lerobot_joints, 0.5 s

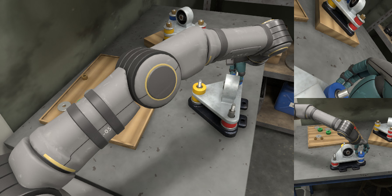R joints 24 63 -21 40 55 63 -72, 629 -239 74, 1 0 -100, 92 38 1, 32, tips 13 17 104, 20 60 105, 5 62 105. Torso joints 531. Base. Camera 12 -246 516, 66 34 -67, 41 -91 -6
{"j1.pos": 23.9, "j2.pos": 63.3, "j3.pos": -20.7, "j4.pos": 40.4, "j5.pos": 54.9, "j6.pos": 62.5, "j7.pos": -72.4, "grip.pos": 39, "thumb_x.pos": 13.0, "thumb_y.pos": 16.6, "thumb_z.pos": 104.2, "index_x.pos": 19.9, "index_y.pos": 60.4, "index_z.pos": 105.2, "middle_x.pos": 5.4, "middle_y.pos": 61.5, "middle_z.pos": 105.0, "t1.pos": 530.8, "forward.pos": 0.0, "left.pos": 0.0, "turn_left.pos": 0.0}

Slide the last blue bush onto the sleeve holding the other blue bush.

{"j1.pos": 23.8, "j2.pos": 62.7, "j3.pos": -20.5, "j4.pos": 41.3, "j5.pos": 54.9, "j6.pos": 62.3, "j7.pos": -72.8, "grip.pos": 62, "thumb_x.pos": 13.0, "thumb_y.pos": 7.2, "thumb_z.pos": 104.3, "index_x.pos": 20.1, "index_y.pos": 69.7, "index_z.pos": 105.5, "middle_x.pos": 5.4, "middle_y.pos": 70.6, "middle_z.pos": 105.2, "t1.pos": 530.5, "forward.pos": -0.1, "left.pos": -0.1, "turn_left.pos": 0.0}
